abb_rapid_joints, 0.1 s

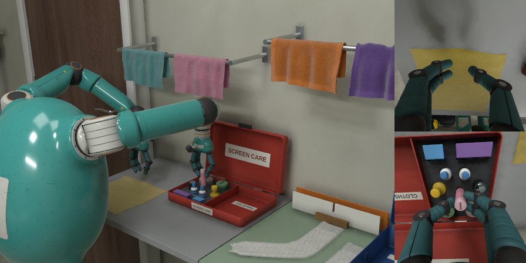R joints 97 43 -93 73 101 -72 -42, 553 -139 100, -1 0 -100, 0 100 0, 12, tips 0 -17 145, 12 14 146, -12 11 146. L joints 107 46 -113 95 -77 54 -28, 477 134 72, 1 0 -100, -1 -100 0, 29, tips 0 24 146, 12 -22 147, -12 -23 147. Torso joints 476. Base. Camera -788 -1342 846, 70 64 -31, 67 -74 -4
T_ROB_R: MoveAbsJ [96.7,42.7,-93.5,73.2,100.6,-72.1,-41.9], vmax, fine, tool0;
T_ROB_R: g_MoveTo 11.7;
T_ROB_R: Set_thumb [0.0,-16.5,145.2];
T_ROB_R: Set_index [11.5,13.8,146.4];
T_ROB_R: Set_middle [-11.5,10.7,146.3];
T_ROB_L: MoveAbsJ [106.9,46.1,-113.4,94.6,-76.9,54.4,-27.7], vmax, fine, tool0;
T_ROB_L: g_MoveTo 29.5;
T_ROB_L: Set_thumb [0.0,24.0,145.8];
T_ROB_L: Set_index [11.5,-22.5,146.6];
T_ROB_L: Set_middle [-11.5,-22.6,147.2];
Set_torso [476.2];
Set_base [0.0,0.0,0.0];

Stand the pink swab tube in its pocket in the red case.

T_ROB_R: MoveAbsJ [95.1,41.6,-93.9,72.2,99.4,-70.3,-41.8], vmax, fine, tool0;
T_ROB_R: g_MoveTo 0.0;
T_ROB_R: Set_thumb [0.0,-11.9,143.8];
T_ROB_R: Set_index [11.5,8.1,144.5];
T_ROB_R: Set_middle [-11.5,8.1,145.1];
T_ROB_L: g_MoveTo 29.4;
T_ROB_L: Set_thumb [0.0,23.3,145.8];
T_ROB_L: Set_index [11.5,-22.6,146.5];
T_ROB_L: Set_middle [-11.5,-21.9,147.1];
